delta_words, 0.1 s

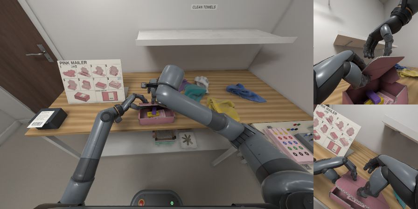R -26 366 417, -22 97 6, -16 -9 98, 60, tips 16 9 124, 27 85 125, 6 85 124, -16 85 121. L -63 426 425, 82 50 26, -16 64 -75, 3, tips 15 -32 123, 24 -51 123, 6 -52 125, -13 -52 120. Base. Head 0 46. Camera 563, 0 72 70, 100 0 0

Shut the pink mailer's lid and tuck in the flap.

R right 1 down 19 near 14 tipaway 2 tipleft 1 open 1t500500499i500500500m500501500r500500500 L right 1 down 3 away 1 tipaway 0 close 3t502473490i499514493m500515492r500502499 B500500500 E499500
